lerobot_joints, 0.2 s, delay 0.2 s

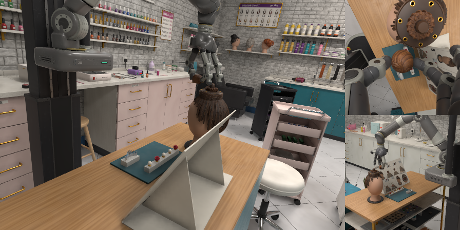R joints -33 30 -10 95 -12 66 23, 576 245 347, 0 0 -100, 94 -34 0, 38, tips 0 -32 175, 30 95 176, 0 29 177, -30 97 176. Torso joints 869. Base. Camera 963 -597 454, -48 82 -30, 84 53 11
{"j1.pos": -32.6, "j2.pos": 29.7, "j3.pos": -9.7, "j4.pos": 94.8, "j5.pos": -11.9, "j6.pos": 65.8, "j7.pos": 22.8, "grip.pos": 25, "thumb_x.pos": 0.0, "thumb_y.pos": -32.1, "thumb_z.pos": 175.4, "index_x.pos": 30.3, "index_y.pos": 94.9, "index_z.pos": 175.7, "middle_x.pos": 0.0, "middle_y.pos": 29.3, "middle_z.pos": 177.3, "ring_x.pos": -30.3, "ring_y.pos": 96.6, "ring_z.pos": 175.9, "t1.pos": 869.2, "forward.pos": 0.0, "left.pos": 0.0, "turn_left.pos": 0.0}

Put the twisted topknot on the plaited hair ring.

{"j1.pos": -31.4, "j2.pos": 37.3, "j3.pos": -6.6, "j4.pos": 79.3, "j5.pos": -16.5, "j6.pos": 75.1, "j7.pos": 10.5, "grip.pos": 15, "thumb_x.pos": 0.0, "thumb_y.pos": -23.9, "thumb_z.pos": 173.6, "index_x.pos": 30.3, "index_y.pos": 95.7, "index_z.pos": 175.6, "middle_x.pos": 0.0, "middle_y.pos": 16.1, "middle_z.pos": 173.7, "ring_x.pos": -30.3, "ring_y.pos": 96.4, "ring_z.pos": 176.0, "t1.pos": 869.2, "forward.pos": 0.0, "left.pos": 0.0, "turn_left.pos": 0.0}
